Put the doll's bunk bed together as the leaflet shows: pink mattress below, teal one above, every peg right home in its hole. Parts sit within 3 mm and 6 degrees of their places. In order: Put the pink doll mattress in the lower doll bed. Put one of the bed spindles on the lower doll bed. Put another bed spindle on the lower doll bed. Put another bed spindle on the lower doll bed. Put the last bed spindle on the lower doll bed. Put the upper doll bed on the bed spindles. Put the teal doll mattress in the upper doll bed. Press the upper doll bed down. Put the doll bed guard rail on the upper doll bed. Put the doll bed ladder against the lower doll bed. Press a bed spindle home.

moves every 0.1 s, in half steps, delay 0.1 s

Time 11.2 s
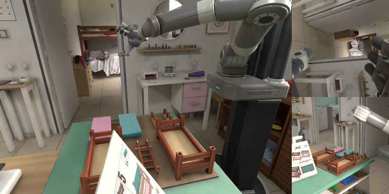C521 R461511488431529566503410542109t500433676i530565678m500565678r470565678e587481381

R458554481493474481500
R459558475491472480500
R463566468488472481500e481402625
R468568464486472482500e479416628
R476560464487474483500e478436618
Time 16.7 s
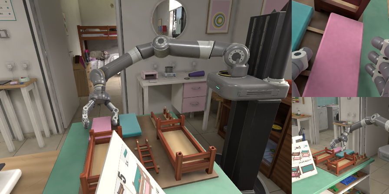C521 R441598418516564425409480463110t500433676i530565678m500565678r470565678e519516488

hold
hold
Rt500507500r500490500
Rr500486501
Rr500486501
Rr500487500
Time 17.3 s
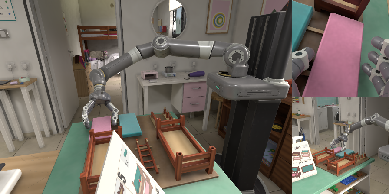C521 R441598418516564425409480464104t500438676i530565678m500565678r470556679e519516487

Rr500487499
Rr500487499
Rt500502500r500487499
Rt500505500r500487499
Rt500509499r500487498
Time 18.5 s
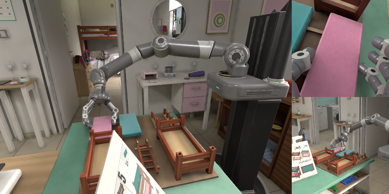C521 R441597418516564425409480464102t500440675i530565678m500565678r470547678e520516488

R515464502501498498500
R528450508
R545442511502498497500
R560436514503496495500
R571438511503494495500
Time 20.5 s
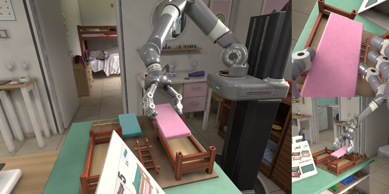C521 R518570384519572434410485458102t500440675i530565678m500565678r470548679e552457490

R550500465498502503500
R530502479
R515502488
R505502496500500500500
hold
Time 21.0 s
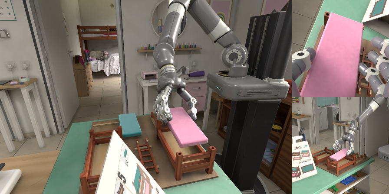C521 R527570377516572433410482459102t500440675i530565678m500565678r470548679e554454487

hold
R500504500502500501500
R501512498504500500500
R504526498504500500500
R501538498
R500544500502500501500
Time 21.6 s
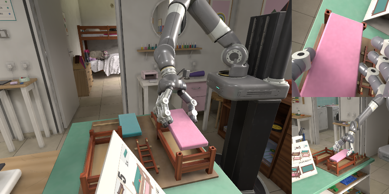C521 R528572377516574434410483459102t500440675i530565678m500565678r470548679e552455485

R500542500
R502536501
R502528501
R499524502
R500520500
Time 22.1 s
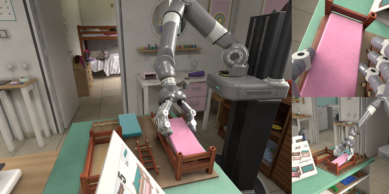C521 R528584377516574435410483459102t500440675i530565678m500565678r470548679e545462485

R500514500
R500508500
hold
hold
hold
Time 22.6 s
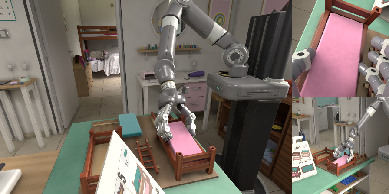C521 R528587377516575435410483459102t500440675i530565678m500565678r470548679e542464485

Rt500490500r500513500
Rt500487499
Rt500485498r500513500
Rt500492499r500507499
Rt500501501r500499500
Rt500505501r500496499
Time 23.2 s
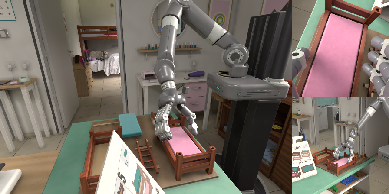C521 R528587377516575435410483459114t500428674i530565678m500565678r470561679e542464485

Rt500505501r500496500
hold
hold
R501492503
R501480506
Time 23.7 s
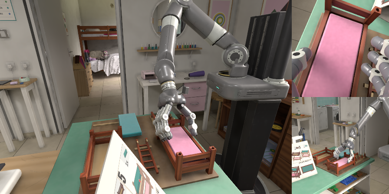C521 R528587377516575435410483459110t500432676i530565678m500565678r470557678e542464485

R506470518
R509466531
R514468556
R517472574
R516480588499502497500
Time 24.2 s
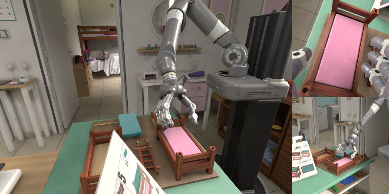C521 R530579386515575435410483459110t500432676i530565678m500565678r470557678e551457490

R512488595499508494500
R504496599496514491500
R496500601495520490500
R487506600494526487500
R483510600494528487500
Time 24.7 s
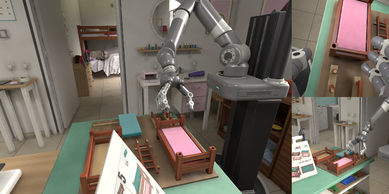C521 R531577413510572431405487472110t500432676i530565678m500565678r470557678e568454508

R481514599496526488500
R479516598496524488500
R480520596496522491500
R481524594498518492500
R483524584497514493500
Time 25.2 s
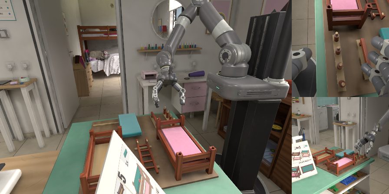C521 R525581440500568427400496496110t500432676i530565678m500565678r470557678e579458522

R485520569499512494500
R489514548500510496500
R494508529
R497504512500502500500
R500502504
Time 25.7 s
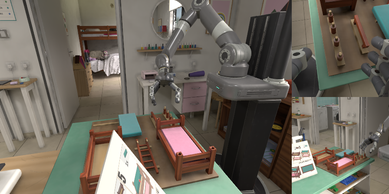C521 R522585454497567426400500504110t500432676i530565678m500565678r470557678e582461528

hold
hold
R498500499
R496500500 B499500500
R493500500 B497500500
R491500499 B495500500
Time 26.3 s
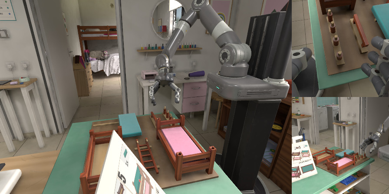C521 R522585454496567426400500505110t500432676i530565678m500565678r470557678e582462528

R487498499 B493500500
R481498500 B491500500
R479500499 B489500500
R477500500 B488500500
R472500499 B487500500
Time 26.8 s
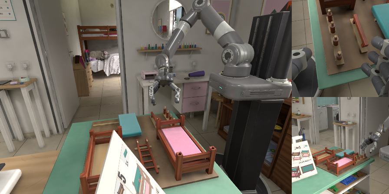C521 R522585454496567426400500505110t500432676i530565678m500565678r470557678e584463528

R471500498 B485500500
R471500498 B484500500
R471500501 B485500500
R469500500 B485500500
R468500499 B485500500
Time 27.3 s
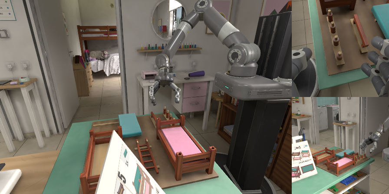C521 R522585454497567426400500504110t500432676i530565678m500565678r470557678e587465527

R471500498 B485500500
R472500499 B485500500
R474500500500500500500 B486500500
R477498500 B488500500
R479500499 B490500500
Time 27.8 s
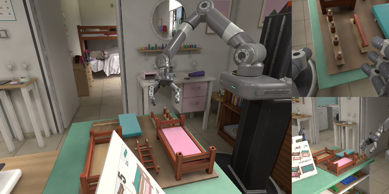C521 R522585454497567426400500504110t500432676i530565678m500565678r470557678e590468527

R484500499 B492500500
R487500502 B493500500
R490500501 B495500500
R496500500
hold
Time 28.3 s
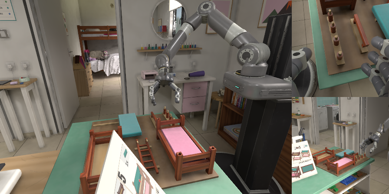C521 R522585454497567426400500504110t500432676i530565678m500565678r470557678e591469526

hold
R500500500
hold
hold
Rt500500501i500503500m500501500r500503500
Rt500494502i500515499m500507501r500516500
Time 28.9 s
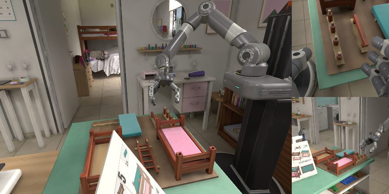C521 R522585454497567426400500504110t500432676i530565678m500565678r470557678e591469526

Rt500488503i500532494m500516501r500535497
Rt500480501i500546486m500517501r500551488
Rt500480499i500541483m500517499r500546484
Rt500487498i500526486m500511499r500533483
Rt500493498r500519487
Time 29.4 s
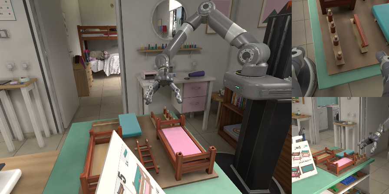C521 R522585454497567426400500504146t500415678i530610667m500584679r470606670e591469526

Ri500507494
Ri500505496
Rt500492495m500502498
Rt500504502m500488504
Rt500521508m500486505
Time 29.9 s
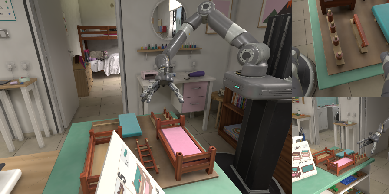C521 R522585454497567426400500504152t500407675i530624657m500591678r470625657e591469526

Rt500521508m500486504
Rt500521507m500486504
Rt500517504m500486503
Rt500514503m500486503
Rt500511502m500486502
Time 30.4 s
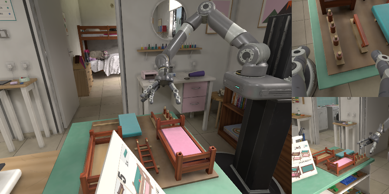C521 R522585454497567426400500504120t500428683i530625657m500572684r470625657e591469526

Rt500509501m500486502
Rt500508500m500486501
Rt500507500m500486501
Rt500507500m500488500
Rt500508499m500490499
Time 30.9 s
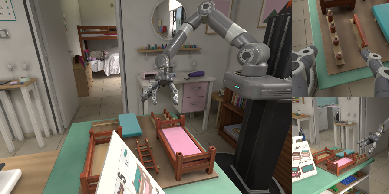C521 R522585454497567426400500504088t500441685i530625657m500553686r470625657e591469526

Rt500485492i500499501m500529494r500499500
R499504497t500483491i500500499m500504495r500500499
R500508496t500491492i500500499m500484493r500501499
R500512493t500508495i500501499m500509494
R500516493t500515498m500510496
